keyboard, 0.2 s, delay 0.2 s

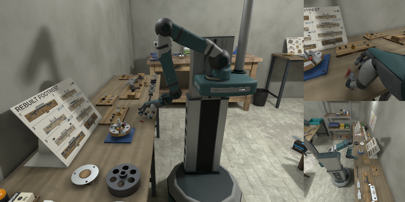R -69 487 909, -48 68 -55, -76 -1 65, 19, tips 17 23 106, 17 71 108, 6 44 74. Base. Camera 508, -2 39 92, 100 4 0

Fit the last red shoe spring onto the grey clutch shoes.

> a1 f1 s1 x1
